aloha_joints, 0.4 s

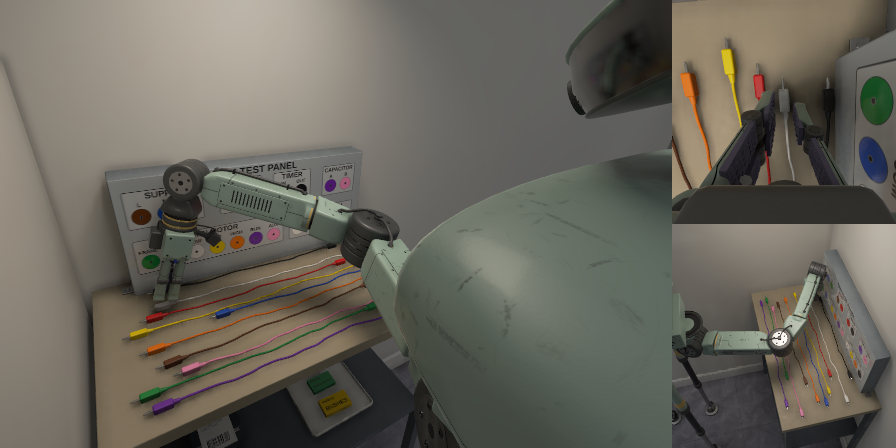R joints 23 92 -77 80 98 -89 -28, 793 241 51, 2 29 -96, 100 -7 0, 19. Torso joints 611. Base. Camera 122 272 529, 74 -49 -46, -52 -85 7
[0.394, 1.611, -1.337, 1.392, 1.712, -1.549, -0.482, 0.16, 0.611, 0.000, 0.000, 0.000]

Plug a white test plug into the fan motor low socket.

[0.401, 1.601, -1.348, 1.403, 1.703, -1.536, -0.488, 0.16, 0.609, 0.000, 0.000, 0.000]
